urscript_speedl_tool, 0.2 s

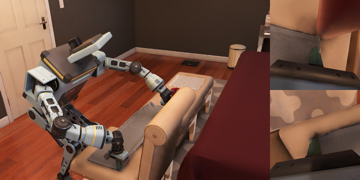R -132 1056 1191, 0 100 1, -86 0 51, 0. L 250 1055 1866, 21 89 39, 88 0 -47, 0. Camera 1546, -2 42 91, 100 4 0

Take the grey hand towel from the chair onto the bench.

speedl(in_tool([0.000, 0.000, -0.036, 0.00, 0.00, 0.00]), a=5) # right
rq_move(255) # right
speedl(in_tool([0.013, 0.000, -0.032, 0.00, 0.00, 0.00]), a=5) # left
rq_move(255) # left
